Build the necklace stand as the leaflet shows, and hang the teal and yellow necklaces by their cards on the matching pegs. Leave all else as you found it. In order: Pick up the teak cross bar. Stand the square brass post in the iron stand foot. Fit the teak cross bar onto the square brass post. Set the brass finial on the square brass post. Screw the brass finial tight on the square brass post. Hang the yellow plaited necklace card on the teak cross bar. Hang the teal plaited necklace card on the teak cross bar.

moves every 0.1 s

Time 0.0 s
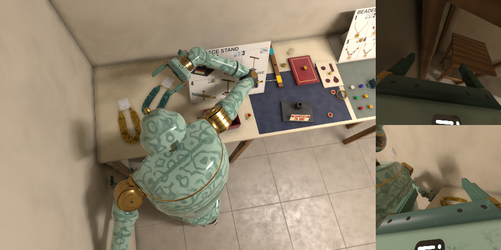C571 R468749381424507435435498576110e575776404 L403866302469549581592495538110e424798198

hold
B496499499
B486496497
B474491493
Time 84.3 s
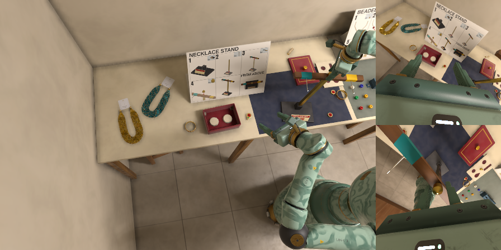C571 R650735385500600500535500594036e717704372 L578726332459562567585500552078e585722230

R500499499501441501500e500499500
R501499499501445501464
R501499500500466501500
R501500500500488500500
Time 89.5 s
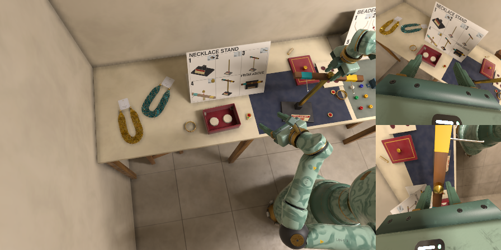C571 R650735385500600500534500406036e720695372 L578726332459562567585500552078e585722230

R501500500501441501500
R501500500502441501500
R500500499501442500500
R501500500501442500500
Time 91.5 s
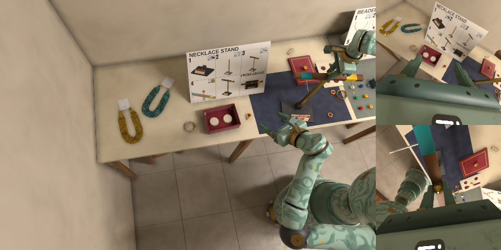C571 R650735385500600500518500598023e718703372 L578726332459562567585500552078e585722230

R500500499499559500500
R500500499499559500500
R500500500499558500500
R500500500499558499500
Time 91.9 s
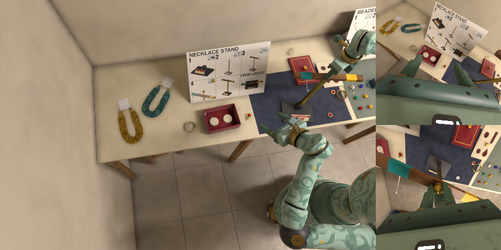C571 R650735385500600500588500548023e720696372 L578726332459562567585500552078e585722230

R500500499499559499500
R500499499499559499500
R501499500499559500500
R500499499499559500500e502481496
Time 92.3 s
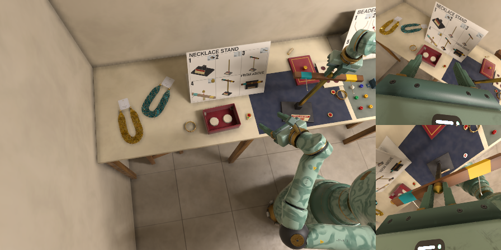C571 R651735385500600500593500462023e721690372 L578726332459562567585500552078e585722230

R500499499499559499500
R500500499499558499500
R500500499499558500500
R501500500499559500500
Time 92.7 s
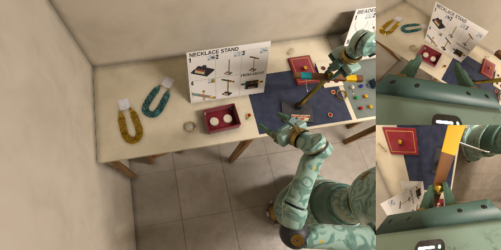C571 R650735385500600501530501405023e721683369 L578726332459562567585500552078e585722230

R501500500499559499500
R500499499498559499500e498492495
R500499499499559500500e499497499
R500499500499559500500e501500500
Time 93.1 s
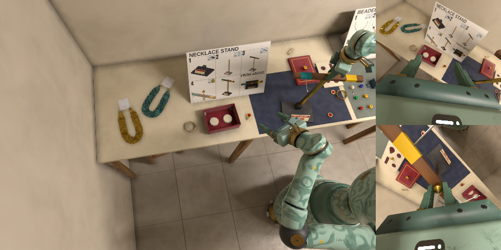C571 R650735385500600501454501411023e721679368 L578726332459562567585500552078e585722230

R501499500499559500500e501502501
R501499499499559500500e501502501
R500499499499559500500e501500500
R500499499498559501500e500498500
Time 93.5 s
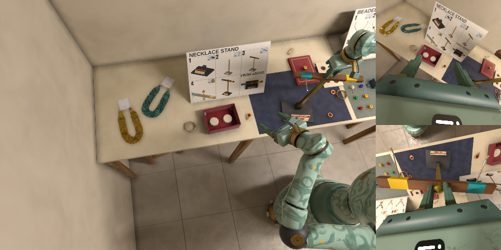C571 R651735385501600501401501489024e721680368 L578726332459562567585500552078e585722230

R500499499499556501500e501500501
R500499500499535500500
R500500500500513500500
hold
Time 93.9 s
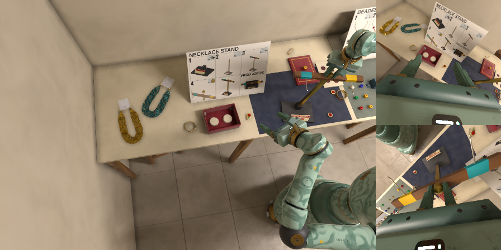C571 R651735385500600501405500531023e720679368 L578726332459562567585500552078e585722230

hold
hold
R500500500499520500500
R500500499499536500500
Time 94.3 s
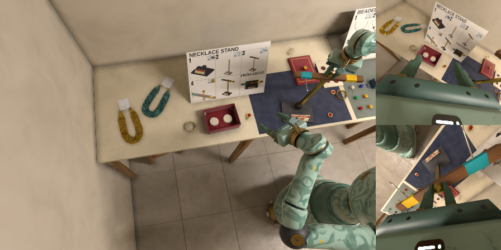C571 R651735385500600500413500549024e720679367 L578726332459562567585500552078e585722230

R500500499500527500500
hold
hold
R500499500
hold
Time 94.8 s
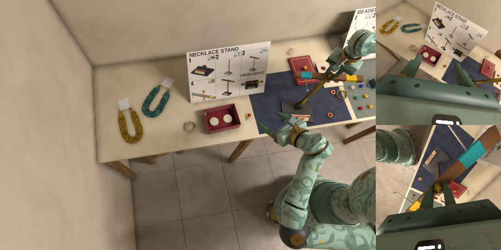C571 R651735385500600500421500562023e720677366 L578726332459562567585500552078e585722230

hold
R500499499500500501523
hold
hold
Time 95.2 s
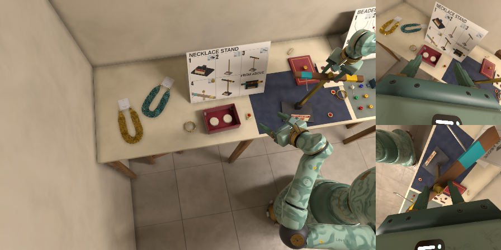C571 R650735385500600500421500562046e720677367 L578726332459562567585500552078e585722230

hold
R501498500500499500508
R501486500500494500500
R501474501500487500506
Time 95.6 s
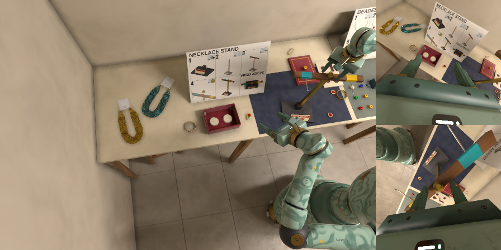C571 R651731385500600500418500557060e721676366 L578726332459562567585500552078e585722230

R503470505501479500500
R507473511501473500500e503504503
R514481522501465500500
R520491532500458500500
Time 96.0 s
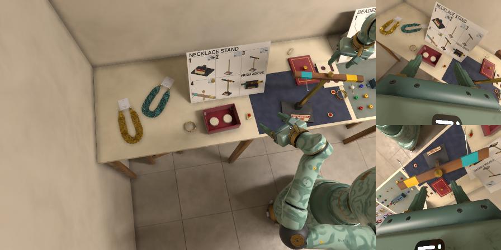C571 R655721392500600500401499514060e722677367 L578726331459562567585500552078e585722230

R523494539501452500500
R525494541501447500500
R527495538501444500500
R530498534502444500500
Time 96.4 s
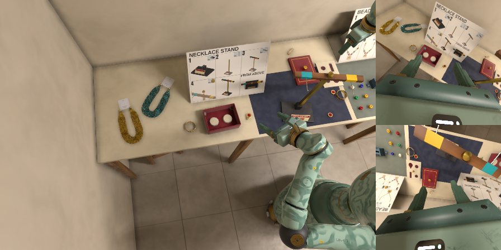C571 R666719408500600500421499439060e724683371 L578726332459562567585500552078e585722230

R534503526502444499500
R537507517502444498500
R540512506502443498500
R543516499503443498500 L502501499
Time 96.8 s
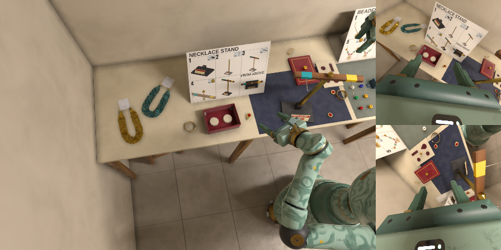C571 R682723414502600502494502400060e737690378 L578726332459562567585500552078e585722230

R545519494503444498500 L508509498500502500500
R546520491502444497500e553522507 L515519496500503500500
R546521490502444497500e554518502 L524530493500505500500
R544522489502445497500 L530539491500506500500
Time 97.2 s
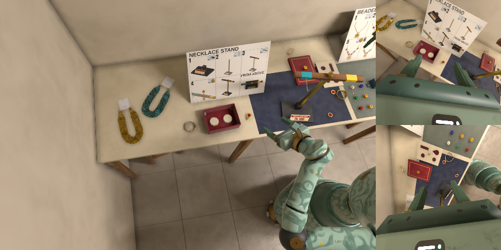C571 R701732410502600507571504429060e761700381 L585737330463562569588500547078e586725227

R540526489502447497500 L534545490500506500500
R534532490504450497500 L535546491500507500500
R524543490506455497500 L535546491500507500500
R514551489508460498500 L535546490500507500500
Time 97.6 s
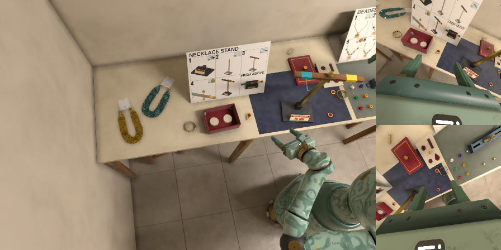C571 R714748406499599514600502494060e778715378 L600757326470562573592500538078e589735220

R503556490510468500500 L535547490500507499500
R495558490511474501500 L535547490500507499500
R489558488511478502500 L536546490500507500500
R485556485512480504505 L535545490500507500500
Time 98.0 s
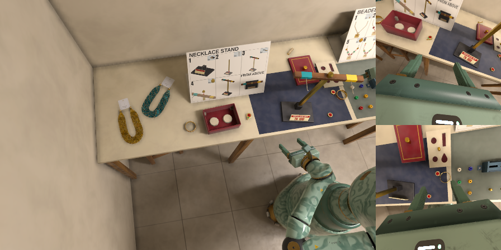C571 R711773401489596528595501532060e786730372 L615777321478562575596500529078e594745216

R479550478515480507500 L534544490500507500500
R474544470517479510505 L532542491500507500500
R469534462517478512500e510529478 L527534492500505500500
R467524456517479514505 L519525494500504500500
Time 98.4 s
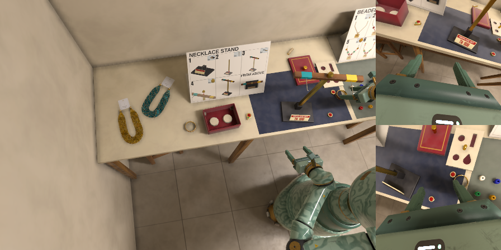C571 R700790388465584542579502561075e791743364 L628793318484562577598500520078e600754213

R466517453517480515500 L510513496
R467513454516482515503
R472509461513485512500 L501500500
R480506470510489509500
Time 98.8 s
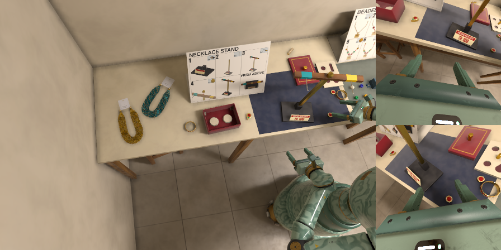C571 R687795370440565546561500579078e792754355 L629796317485562577598500519078e601755212

R489503483505494506500
R496501494
R499501499
R500501500500500500500
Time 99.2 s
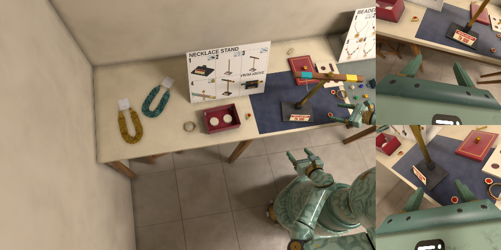C571 R685796367436561546558500581078e792756353 L629796317485562577598500519078e601755212

hold
hold
B502503501
B505510501
B508517502
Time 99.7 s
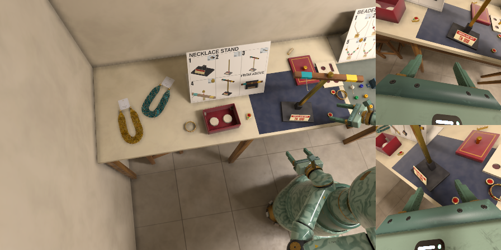C571 R683796367436561546558500581078e789756352 L628795317485562577598500519078e599755212

B512524503
B515531504
B518537504
R499499499 B521542505
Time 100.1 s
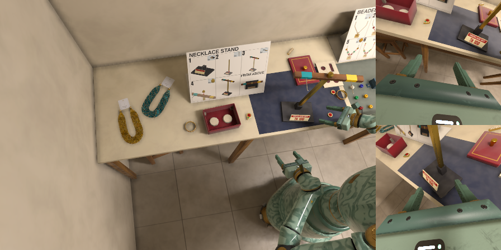C571 R670796364435561545557500582078e774756350 L615796313484562577598500520078e586755207

B524548505
B526553506
B528557507
B530560507
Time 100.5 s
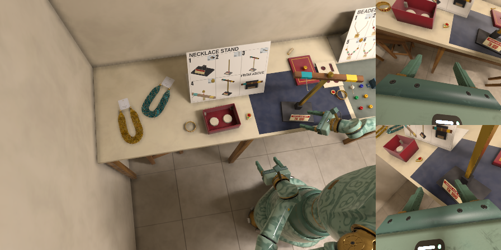C571 R641796356434561544556500583078e748756345 L587796305483562577598500522078e563755199

B531562507
B531563507
B531564508
B532565508
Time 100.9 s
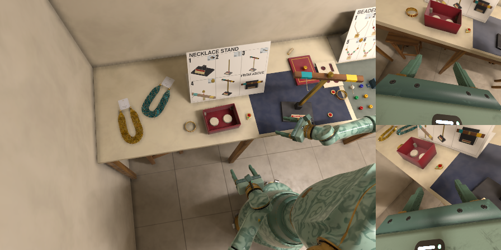C571 R610796348434561543554500584078e717756339 L557796295481562576597500524078e534755188

B531563507
B530561507
L501499500 B529559507
B527555506
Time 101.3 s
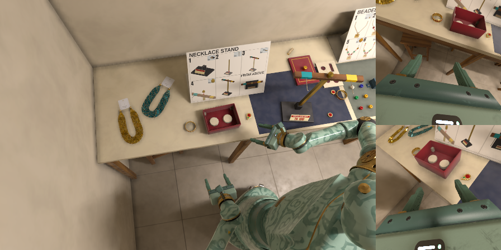C571 R579796338433561541552500585078e686756332 L527796284479562576597500526078e507755178

B525551506
B523547506
B521541505
B518535504
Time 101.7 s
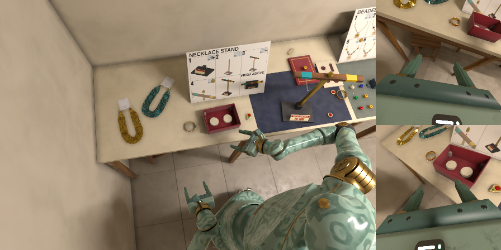C571 R555796331432561540551500586078e663756326 L504796276478562576596500528078e486755169

B514529503
B511522502
B507515502
B504507501
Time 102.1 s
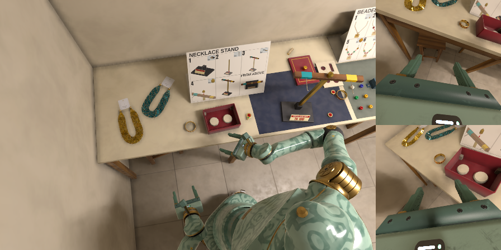C571 R543796327432561540550500587078e651756323 L493796272478562575596500529078e476755164

B502502501
B503500502
B506499505
B509499507
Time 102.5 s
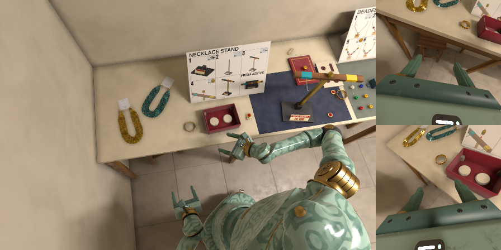C571 R542796327431561539549500587078e649756324 L492795272477562575596500529078e475755164

B512500509
B515500512
B518499514
B521499516
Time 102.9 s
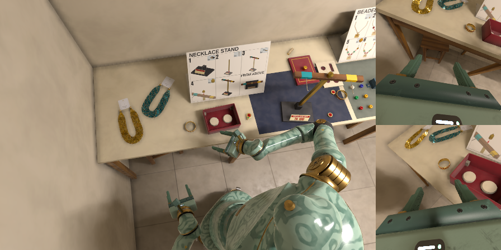C571 R533796330430561537546500589078e641756331 L485796273474562574595500533078e472755165

B524499518
B526499519
B528499521
B529500522
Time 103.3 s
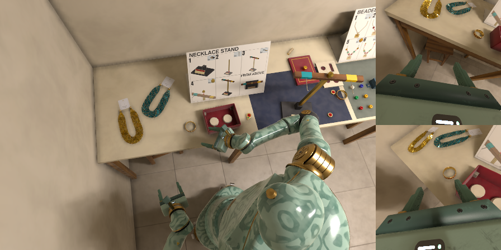C571 R519796335428561533541500591078e627756342 L475796275470562573593500538078e468755167

B531500523
B533499525
B534499526
B534500526
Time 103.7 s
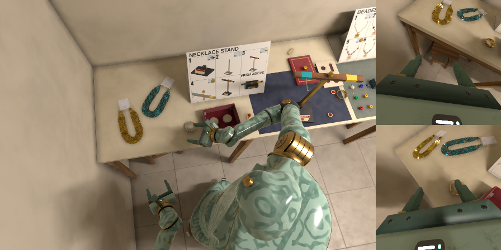C571 R501796340426561527534500594078e607756354 L461796277465562570589500545078e462755168

B535500526
B535499526
B534499526
B534500526
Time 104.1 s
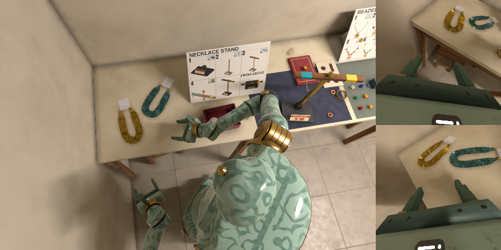C571 R483796343424561522528500596078e586756366 L448796277460562568586500551078e456755169

B534500525
B533499525
B531499524
B529499522
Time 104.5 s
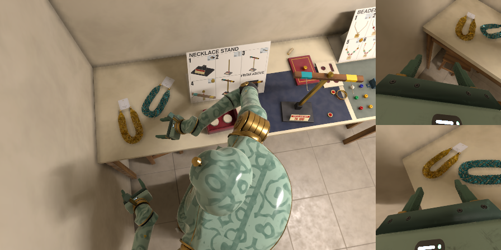C571 R462796345423561516520500598078e565756376 L432796277455562564582500558078e450755170

B528500521
B526500520
B523499518
B521499515
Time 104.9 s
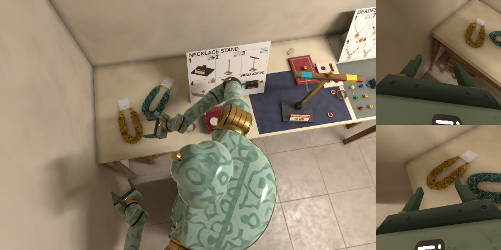C571 R446796346422561511514500599078e548756383 L420796276451562561578500563078e445755170

B518500513
B515500512
B512499510
B510499507
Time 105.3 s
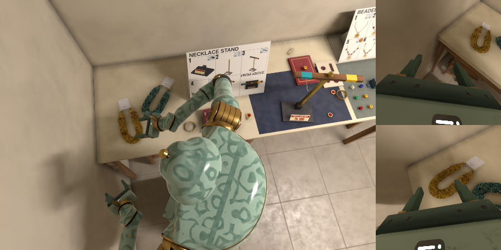C571 R437796345422561508510500599078e537756386 L414796274449562559576500565078e442755170

B507500504
hold
hold
hold
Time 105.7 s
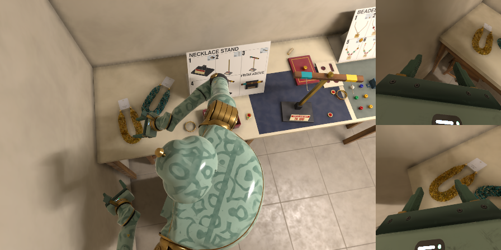C571 R435796346421561507509500600078e534756387 L412796274448562559575500566078e441755170

hold
hold
hold
hold
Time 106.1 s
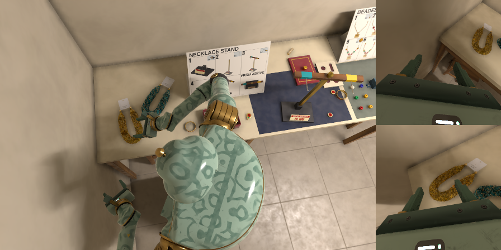C571 R435796346421561507509500600078e535756387 L412796274448562559575500566078e441755170

hold
hold
R496502507497504497500
R492504515495509493500
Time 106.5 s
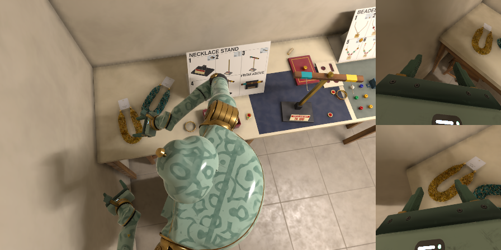C571 R434797348424564509514502599078e534756387 L413796274448562559575500566078e441755170

R488506522492514490500
R485507527490517487500
R484507530489519486500
R484508531489520485500
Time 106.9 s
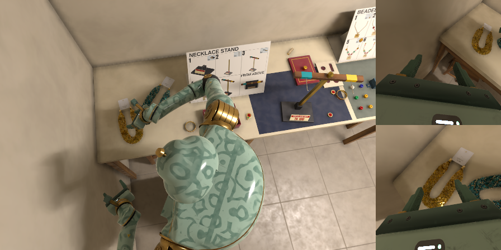C571 R428800360441579516540511591078e525757386 L412796274448562559575500566078e442755170

R484508531489520485500
R484507530488520485500
R485507529488520485500
R485507529489520485500
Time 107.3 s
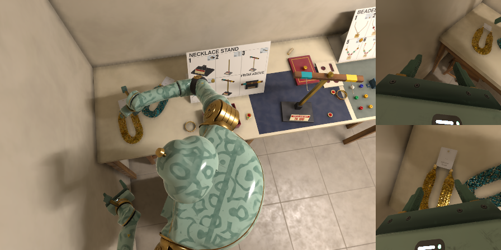C571 R422803372462591516565514575078e512757384 L412796274448562559575500566078e442755170

R484507529489520485500
R484507528489520485500
R485507526489520486500
R486506524490518487500
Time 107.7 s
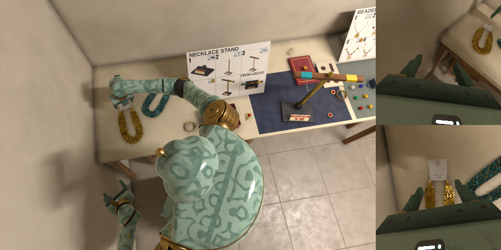C571 R414807385490599506588506547078e494753380 L412796274448562559575500566078e442755170

R488504520492515489500
R491503515494511492500
R496502508497506496500
hold
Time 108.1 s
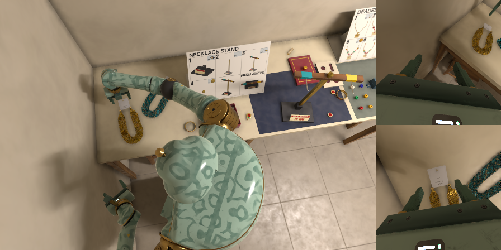C571 R411807391500600499594500534078e481746374 L412796274448562559575500566078e442755170

hold
hold
hold
hold
hold
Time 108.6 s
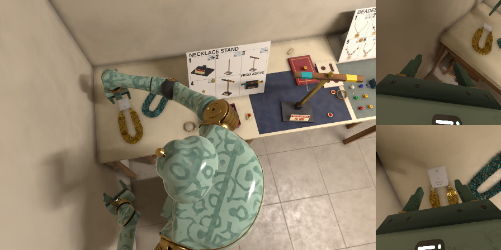C571 R411808391500600500594500534078e481746374 L412796274448562559575500566078e441755170

R501509499501500500496
R501519498501500500491
R501524496
R502524497
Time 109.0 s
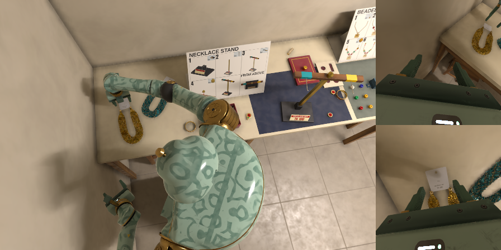C571 R411816390500600500594500534069e480748372 L412796274448562559575500566078e441755170

R502520498
R501514499
R500510500
R500508499
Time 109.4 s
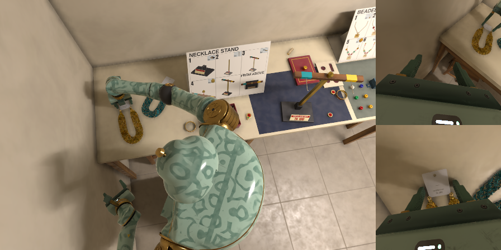C571 R411821389500600500594500534069e479749370 L412796274448562559575500566078e441755170

R500504499
R501502500
hold
R501502500500501500460
R501502500500501500460
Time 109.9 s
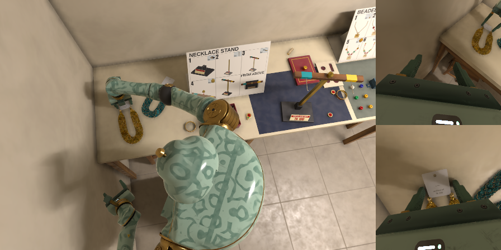C571 R411822389501600501594499534068e478749369 L412796274448562559575500566078e442755170

R500502500499500501460
R499502499499500501490
R499502499500500501490
R499502499500500501490
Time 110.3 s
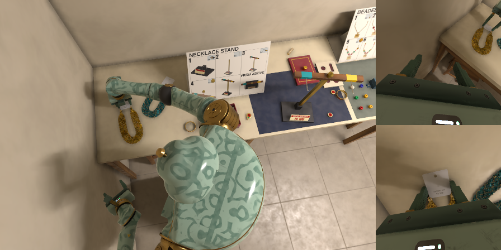C571 R412822390501600501594499533055e478749369 L413796274448562559575500566078e441755170

hold
hold
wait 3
R499489499
R499475499500499501500
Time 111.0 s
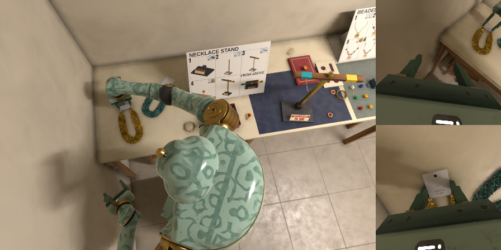C571 R411821389500600501594500533055e479750370 L412796274448562559575500566078e442755170

R501462497502496503500
R501454491504493505500
R502449484507488509500
R502445478509483512500
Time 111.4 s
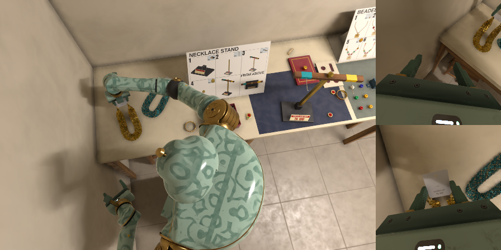C571 R411802385491599507590505543055e488750378 L412796274448562559575500566078e441755170

R503444475510481513500
R502445473510481513500
R500447469510481513500
R499448465511481513500e501495505
